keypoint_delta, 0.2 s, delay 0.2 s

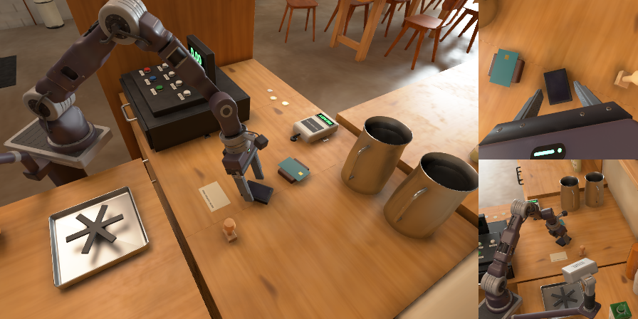R 46 585 457, 31 94 -13, -40 0 -92, 74. Camera 613, 1 72 69, 100 -1 0

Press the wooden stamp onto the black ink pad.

R468435484503500497498500499
